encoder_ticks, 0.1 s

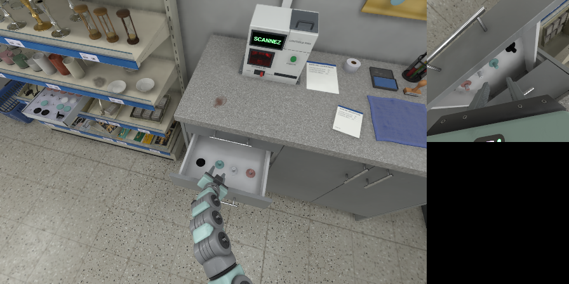R joints -56 -7 27 32 14 -19 -104, 434 331 764, 51 55 -66, -45 83 33, 46. Torso joints 291. Base. Head 60 60. Camera 254 58 1603, 25 43 -87, 87 -50 0
1405,1965,2359,2412,2209,1834,870,46,291,0,0,2048,2730,2730

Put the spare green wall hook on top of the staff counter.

1306,1994,2385,2382,2331,1816,726,46,291,0,0,2048,2731,2730
